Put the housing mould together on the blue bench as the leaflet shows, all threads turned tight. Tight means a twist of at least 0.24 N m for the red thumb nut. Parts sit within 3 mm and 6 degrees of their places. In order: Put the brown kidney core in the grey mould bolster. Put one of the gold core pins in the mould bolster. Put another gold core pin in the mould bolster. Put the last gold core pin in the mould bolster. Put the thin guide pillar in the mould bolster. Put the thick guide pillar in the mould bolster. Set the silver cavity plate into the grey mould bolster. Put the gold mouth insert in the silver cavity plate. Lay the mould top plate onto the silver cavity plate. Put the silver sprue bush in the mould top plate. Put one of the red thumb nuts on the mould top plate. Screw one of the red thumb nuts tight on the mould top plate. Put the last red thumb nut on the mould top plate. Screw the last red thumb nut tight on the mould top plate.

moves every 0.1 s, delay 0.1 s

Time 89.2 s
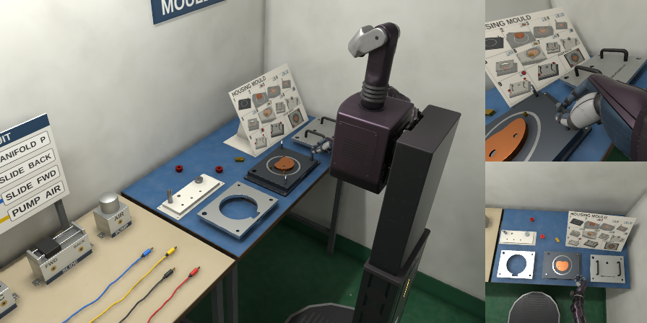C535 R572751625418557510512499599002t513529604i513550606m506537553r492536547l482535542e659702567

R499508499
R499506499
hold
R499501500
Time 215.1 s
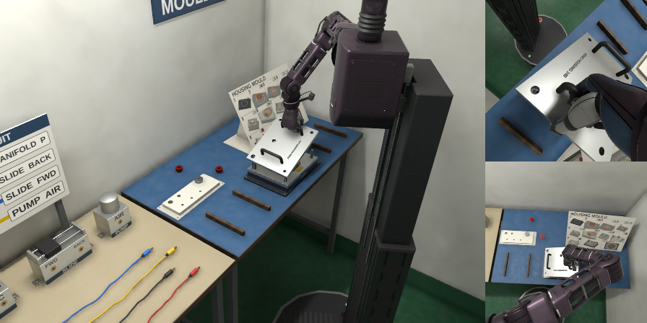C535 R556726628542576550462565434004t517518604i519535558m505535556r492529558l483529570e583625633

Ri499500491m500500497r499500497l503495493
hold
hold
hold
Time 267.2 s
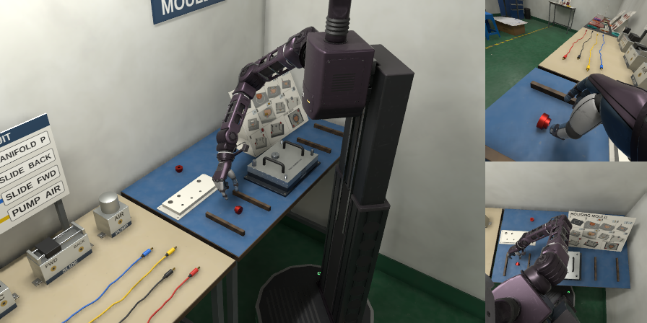C535 R489749555534591474440500420030t512510604i513568606m506536562r492534555l482533550e509673635

R510493494510500514500
R512494492515501519500
R511497491517502522500
R511503491518502524500
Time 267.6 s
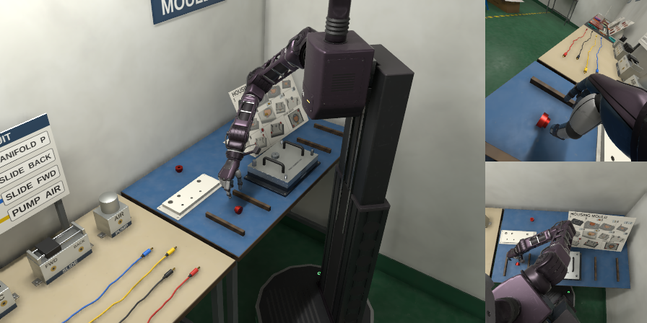C535 R493747552511599492439500421030t512510604i513568606m506536562r492534555l482533550e520681635

R510510492518502523500
R510514493518502523500
R508516494517501522500
R507516495516501520500
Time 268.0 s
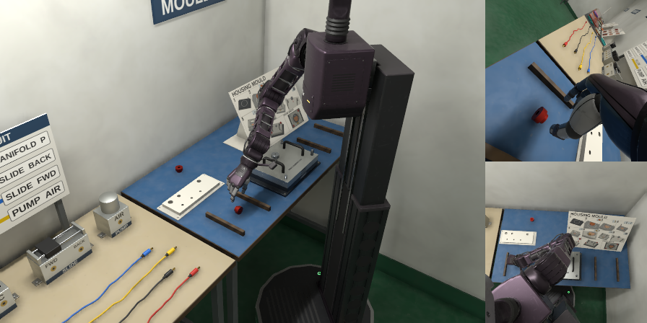C535 R495751551480597515437499422030t512510604i513568606m506536562r492534555l482533550e530692627

R504513496513500515500
R503510497509500510500
R502506498505500505500
hold
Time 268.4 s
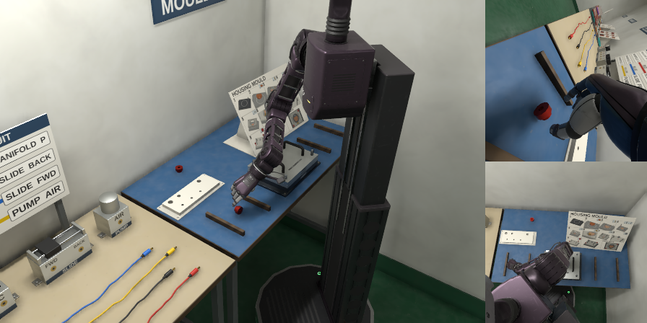C535 R496755550465590528436499423030t512510604i513568606m506536562r492534555l482533550e535697621

R500501499501500501500
hold
hold
R500503499
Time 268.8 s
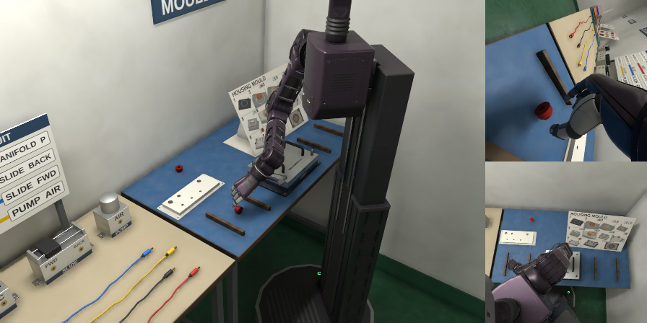C535 R496755550465589528436499423030t512510604i513568606m506536562r492534555l482533550e535697620

R500508499
R499514499501501500500
R499518499
R500518499
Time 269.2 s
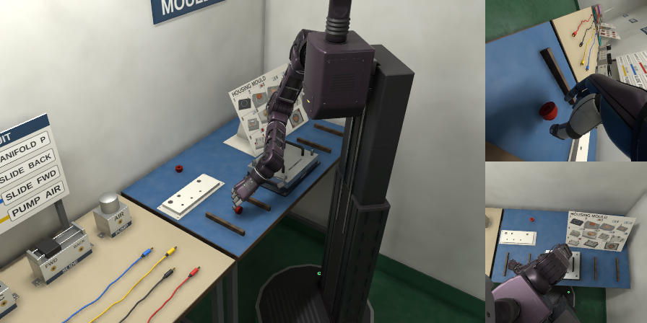C535 R496761550465589530436500423030t512510604i513568606m506536562r492534555l482533550e536698618

R500515499
R500511500
R500507499
R500504499
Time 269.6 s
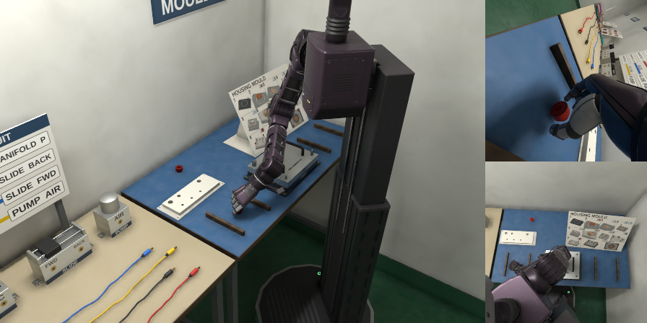C535 R496765550465589530436500423030t512510604i513568606m506536562r492534555l482533550e537699616

hold
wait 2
Rt500505500i500495500
hold
Rt500505500i500495500
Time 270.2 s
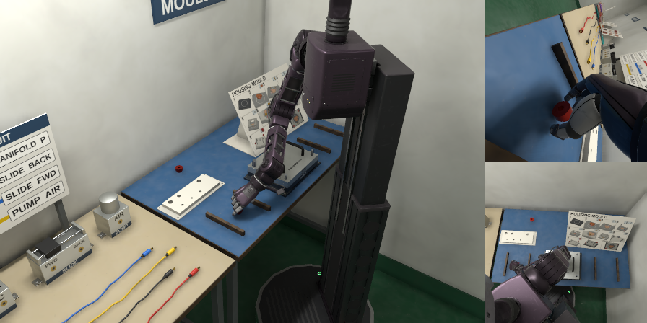C535 R496766550465589529436500423026t512512604i513566606m506536562r492534555l482533550e537699616

Rt500504500i500494500
Rt500504500i500494500
Rt500504500i500494500
Rt500504500i500494500
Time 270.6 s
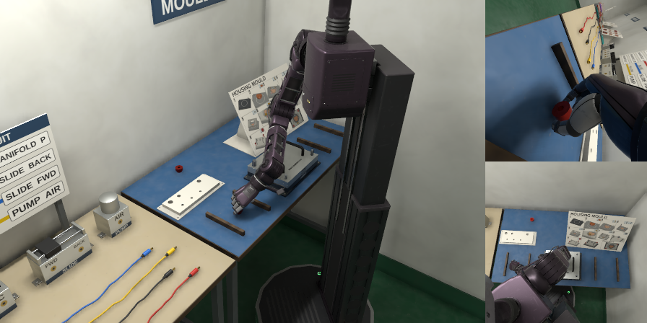C535 R495766550465589529436500423018t512517604i513559606m506536562r492534555l482533550e537699616

Rt500504500
Ri501495498
Rt501509498i502489497m500500498r500500498l501500498
Rt501515496i502485495m500500497
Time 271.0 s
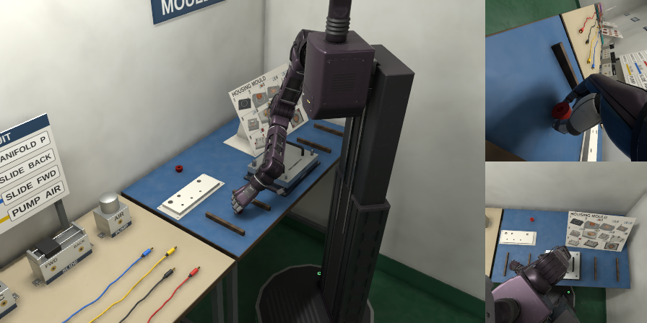C535 R495766550465589529436500423016t512518605i513557605m506537562r492534555l482533550e537699616

Rr500500497
R500497499500501499500t502516496i502485495m500500497l501500498
R500493499m500500497r500500498
R498485501499502499500r500500498l500500498
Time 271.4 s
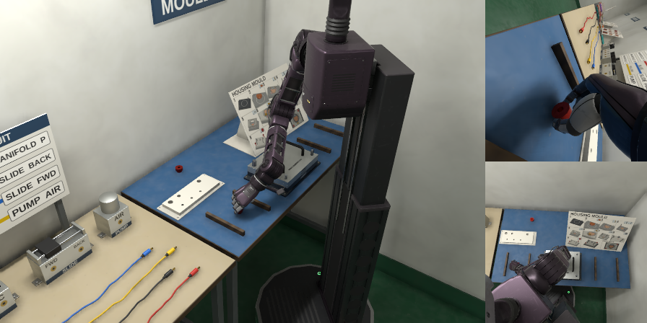C535 R496765550466589530435500424014t513519604i513556605m506537558r492534552l483533548e536699617

R495475505498504498500m500500497r500500498l500500498e493493513
R491466510496507496500e490490519
R486461516495509494500t501516496m500500498r500500498l500500498e489487523
R480461524494511494500m500500498r500501498e489483527
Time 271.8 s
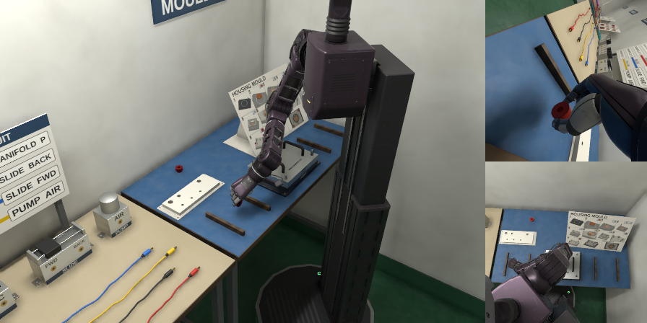C535 R493754553472592528430500429014t513519604i513556605m506537555r492534550l482533545e533695624

R476466530493511494500e488479530
R472474535492512494500
R469482540492512494500m500501499r500501499l500501499
R468489542492512494500
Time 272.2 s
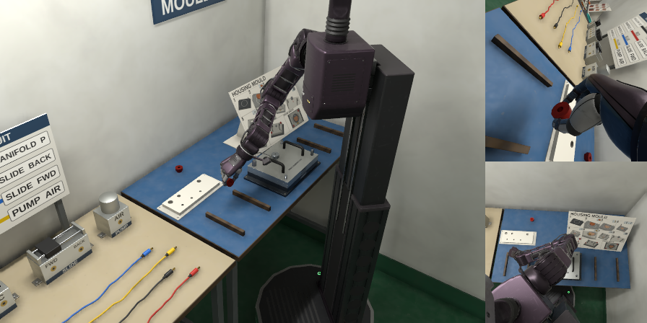C535 R483741566484596521419500441014t513519604i513556605m506537554r492535549l482533544e529686636

R466493543492512495500
R466496544492512495500
R466497545492511495500i502485496r500501499l500501499
R470495540491510496500
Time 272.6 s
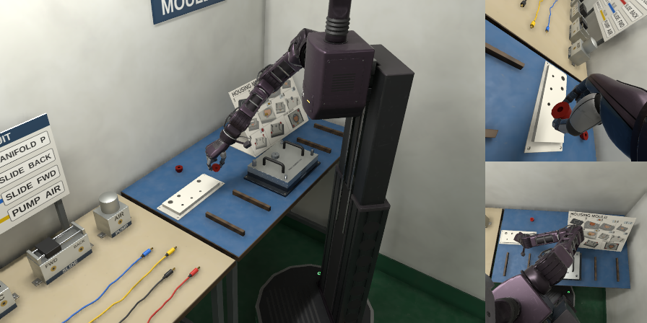C535 R470739584495599512411501455015t513519604i513556605m506538553r492535548l482534543e527676646

R475492533491509496500
R486490519490505496500
R498489502489500496500
R512491484488495495500
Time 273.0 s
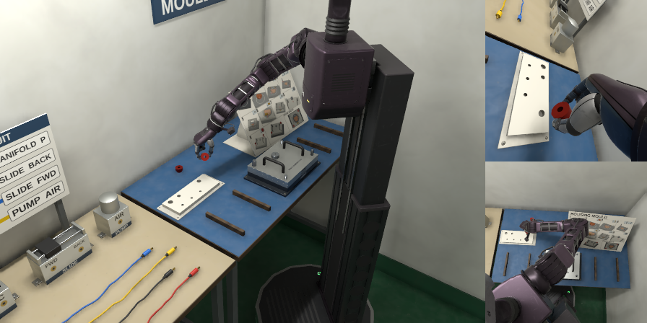C535 R462736596501600498407500464015t512519604i513556606m506538553r492536547l482535542e526669651

R523494470487491494500e497493503
R528498462486488493500
R529502460487487493500
R530507459487487492500
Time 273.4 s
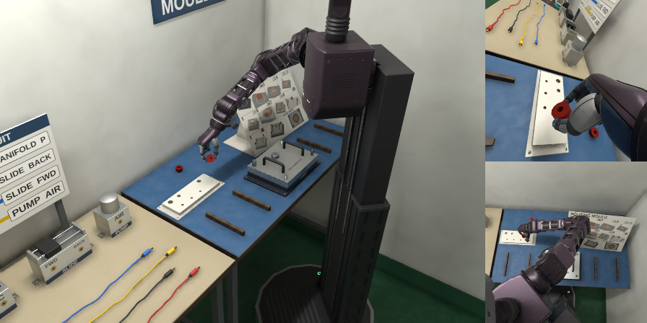C535 R471734583511597480412501452015t512519604i513556606m506538553r492536547l482535542e525668651

R530511460487488491500
R528515461488488491500
R526520463488488491500
R524526465488487490500
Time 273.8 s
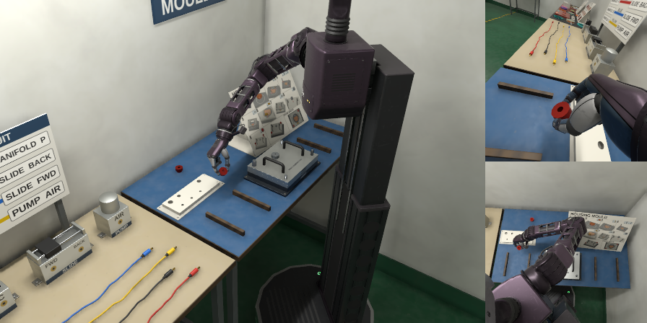C535 R483739567527590467422501437015t512519604i513556606m506538553r492536547l482535542e521672646

R521532470490488489500
R517535475491489490500
R515536479491489490500
R511530484492491492500
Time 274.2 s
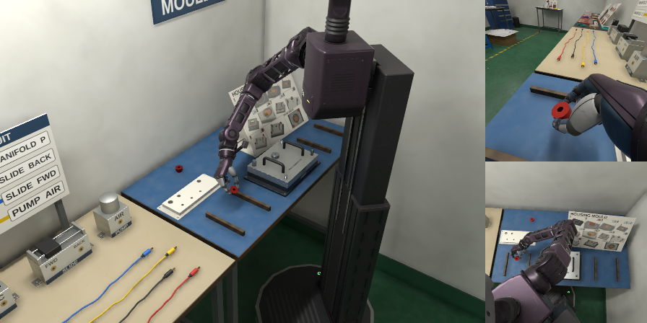C535 R491752555546580461434501425015t512519604i513556606m506538553r492536547l482535542e519683633

R507522490494494495500
R503513495497497498500
R501506498499499499500
hold
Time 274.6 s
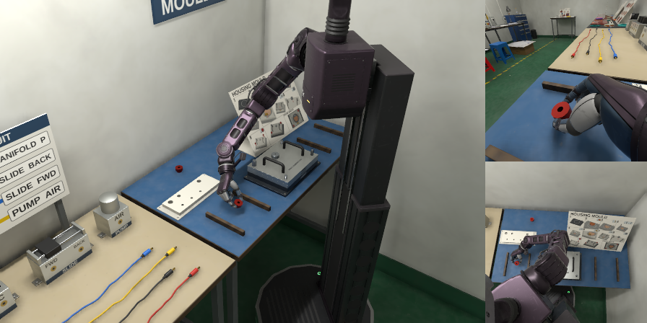C535 R494760552554573459440500420015t512519604i513556606m506538553r492536547l482535542e521689624

hold
hold
R501501500
R500504500
R500507499501499500500
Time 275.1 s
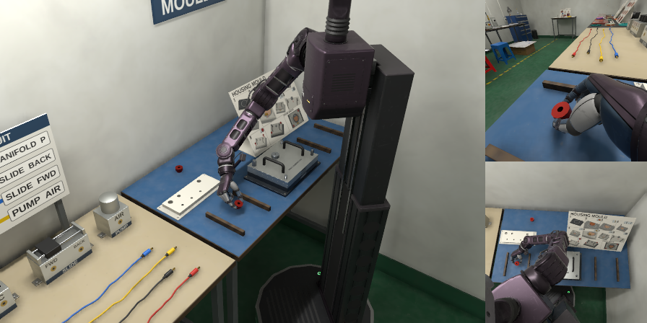C535 R494761552555573459440500420015t512519604i513556606m506538553r492536547l482535542e521689624

R501508499
R501508499
R501508499
R500505499t503515496
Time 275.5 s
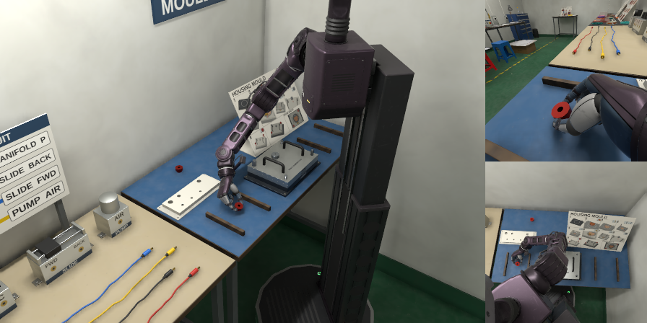C535 R494764552555573460441501420015t512519604i513556606m506538553r492536547l482535542e521691621

R500503499
hold
hold
R500500500
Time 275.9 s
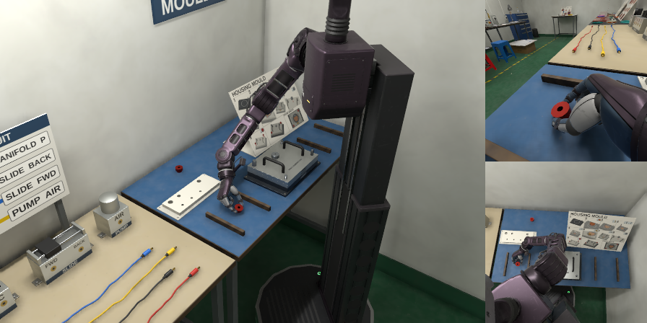C535 R494765552555573460440501420015t514519604i513556606m506538553r492536547l482535542e521691620

hold
Rt500511498i501488497
Rt500504499i500496499
Rt500499500i500501500
Rt500497500i500503500
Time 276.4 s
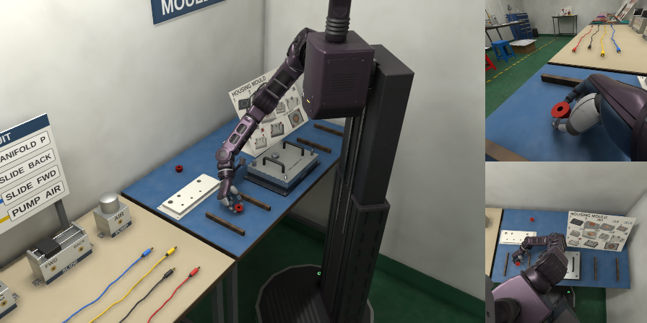C535 R494765552555573460440501420016t514518604i513557606m506538553r492536547l482535542e521691620

Rt501495500i501505500
Rt500489500i501513499m500499504r500499504l500499503
Rt499492500i500510499m500498506r500499503
Rt499497500m500499506r500498506l501499505
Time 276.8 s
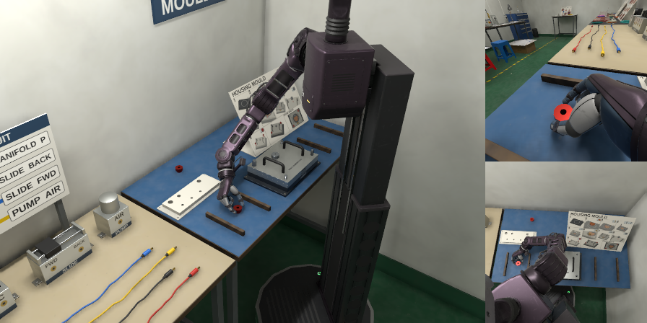C535 R494765552555573460440501420028t514511604i513566605m506537555r492535549l482534544e521691620

Ri499501500m500500505r500500503l500499502
Rt499501500m499501504r500500503
Rr500500502l500500501
R500498500r500499503l500500502
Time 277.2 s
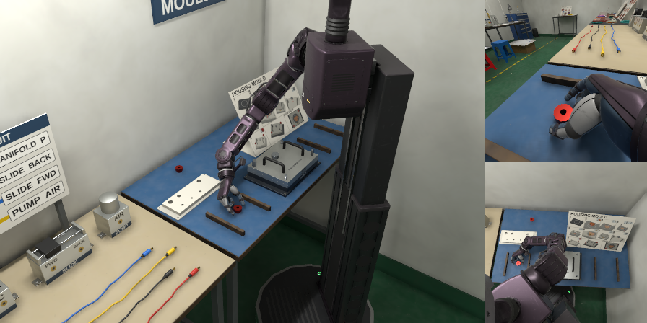C535 R494765552555573460440501420030t513510604i513569605m505537561r492535553l481533547e521691620

R498496501r500500501
R495493503r500500501l501500502
R493489504
R491486505
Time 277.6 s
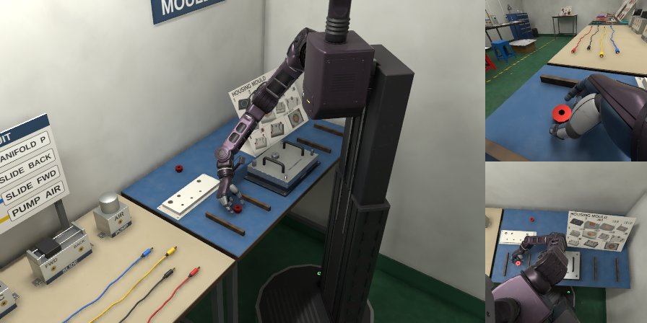C535 R492763553555573460440501420030t513510604i512569605m505537562r492534555l482533549e520690622

R491485507
R491484506
R492485505
R494489504
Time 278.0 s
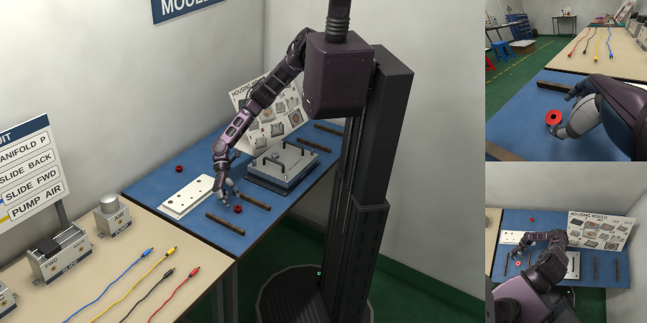C535 R488757556555573460440501420030t513510604i512569605m505537562r492534555l482533550e518687626

R497494503
R498496500
hold
hold
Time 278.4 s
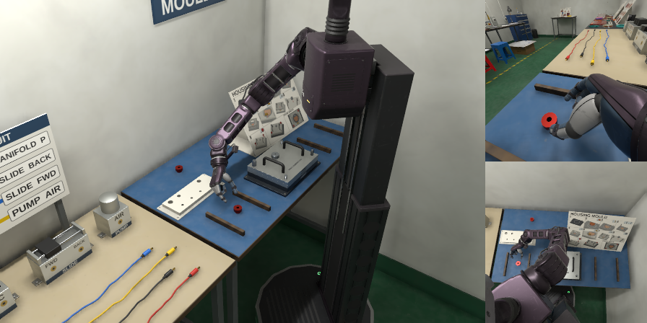C535 R487754557555573460440501420030t513510604i512569605m505537562r492534555l482533550e518686627

hold
Ri500501500m500500501
Rt500495501i502506501m500500510
Rt500488501i504511501m499511529
Rt500483499i505516499m500537539
Rt500485498i505514498m501549531
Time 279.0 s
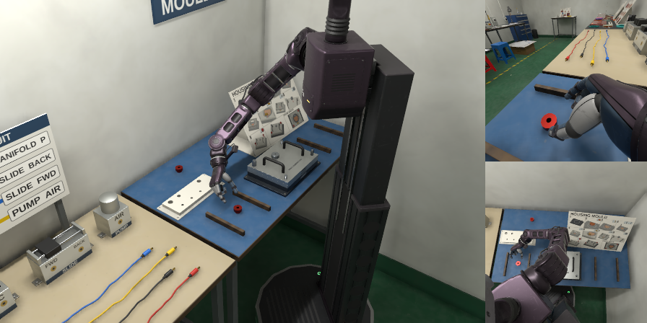C535 R487754557555573460440501420045t512501605i515578606m504541583r492534555l482533550e518686627

Ri504509498m501540514
Rm501522501
Rm500508499
hold
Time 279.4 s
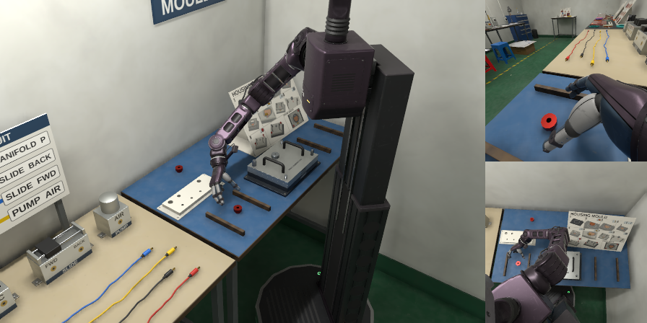C535 R487754557555573460440501420080t512490603i520589604m505588605r492534555l482533550e518686627

Rt500511501i500484501m500488500
R501499500m500488500
R501498500t500514501i500486501m500488500
R501497499t500512500i500495500m500489500
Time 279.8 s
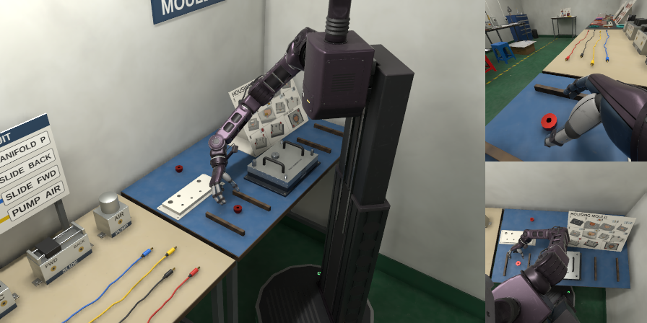C535 R487754557555573460440501420064t513499605i520575605m505578605r492534555l482533550e518685628

R500498499t500505500i500495500m500495500
Rt500505500m500495500
Rt500505500i500498500
Rt501517498i499494499m500492498r500500498l500500499
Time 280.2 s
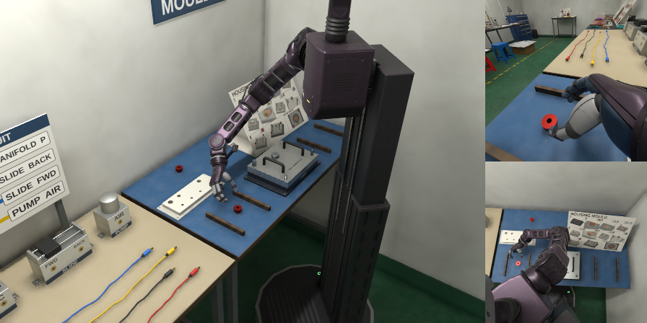C535 R487754557555573460440501420049t513508605i520569605m505571605r492534555l482533550e518685628

Rt500505500i500496500m500497500r499500500l500499500
Rt500497500i500501500m500501500 B497502497
Rm500503501r500500501l500500501 B489508489
B477518477
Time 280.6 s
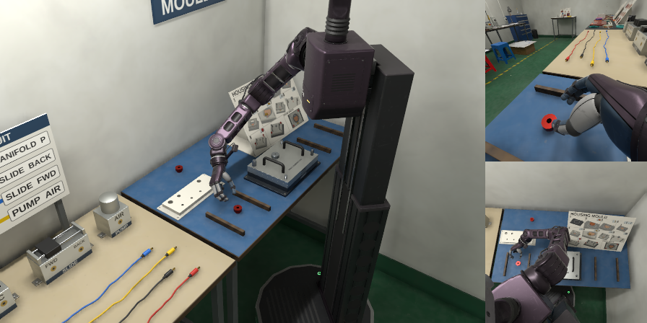C535 R487754557555573460440501420041t513514604i520567605m505568605r491534555l482532550e520685628

B466527465
Rt500499500 B458534456
B453538451
B452538450
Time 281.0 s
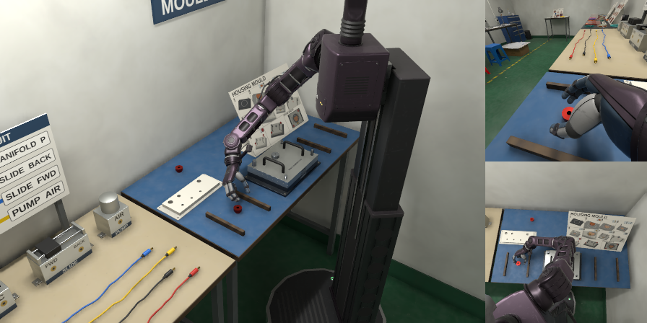C535 R501754557551573455433501425045t513511604i520569605m505569605r492534555l482533550e539685625

B454537452
B461531459
B470524468
B481515479
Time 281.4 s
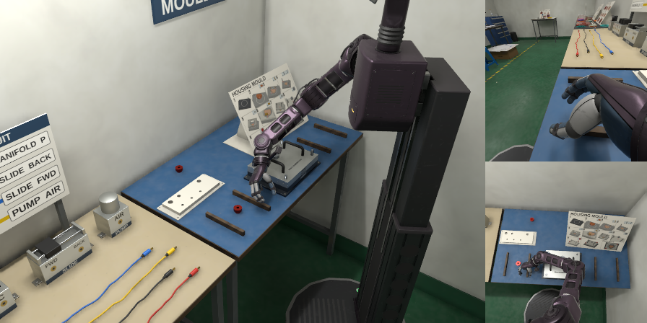C535 R525753554544574448423500436046t512510604i520569605m505569605r492534555l482533550e573685615

hold
hold
hold
hold
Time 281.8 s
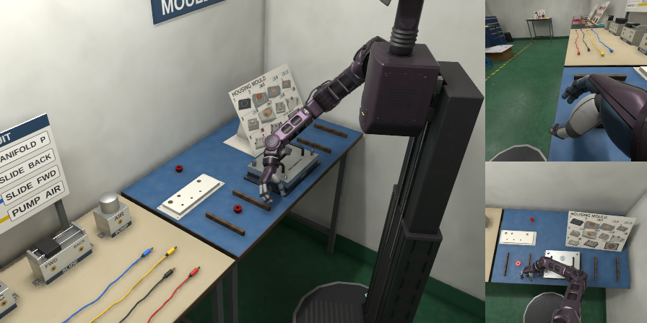C535 R528754553543573447422501438046t512510604i520569605m505569605r492534555l482533550e576685614

hold
hold
hold
hold
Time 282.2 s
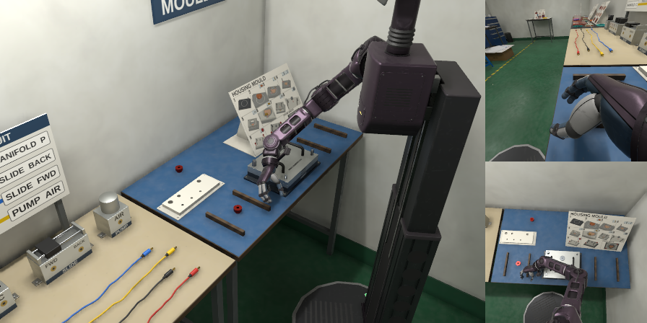C535 R528754553543573447422501438046t512510604i520569605m505569605r492534555l482533550e576685614

R495500499503502502500
R490499498506505504500
R482497497511509507500
R476497497515511509500
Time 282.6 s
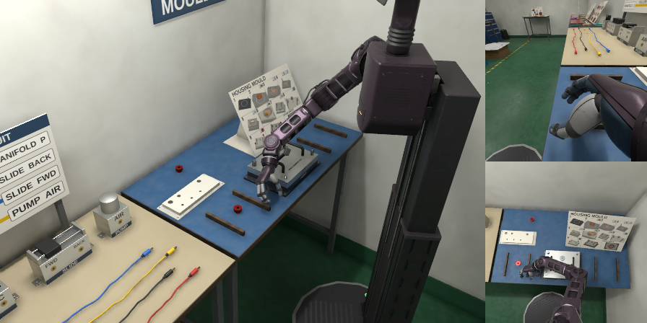C535 R525754553538578449419501442046t513510604i520569605m505569605r492534555l482533550e575684616

R472496497515512509500
R474495497514511508500
R476495496513511508500e494500495
R472497495516512509500e506518483
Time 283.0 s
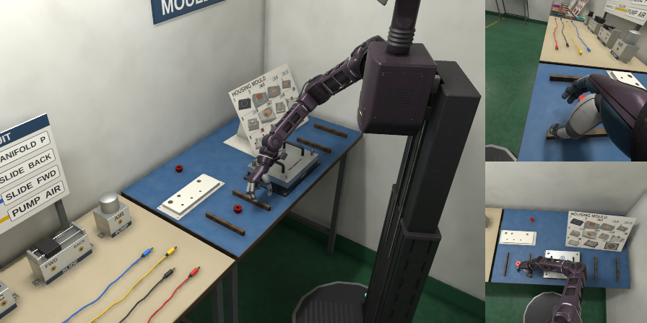C535 R514752553520591463411502455046t513510604i520569605m505569605r492534555l482533550e569679617

R467500496520516509500
R465503497522517508500
R468507497521516506500
R476509498517513504500
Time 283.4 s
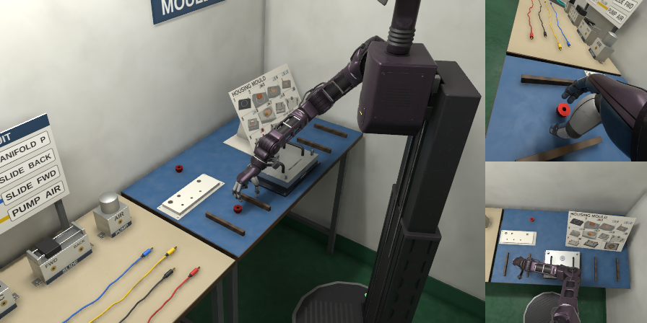C535 R500753552504599485403500475046t513510604i520569605m505569605r492534555l482533550e569689603

R485508499512509503500
R493506500507505502500
hold
hold
